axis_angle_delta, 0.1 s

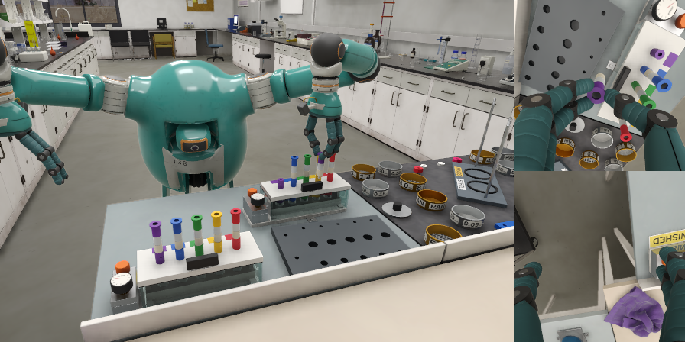R 553 -316 237, 1 0 -100, 0 100 0, 126, tips 0 -75 146, 12 74 147, -12 74 147. L 457 320 220, 3 2 -100, -88 -48 -3, 10, tips 0 13 145, 12 -14 147, -12 -14 147. Camera 1217 45 527, -90 14 -41, 15 99 1

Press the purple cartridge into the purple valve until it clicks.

right position: 0.0 0.0 0.0
left position: -3.8 -4.0 2.3; rotation: -0.11 0.25 -0.96 3.4; gripper: 0.0; thumb: 0.0 -0.8 -0.3; index: 0.0 0.7 -0.2; middle: 0.0 0.7 -0.2
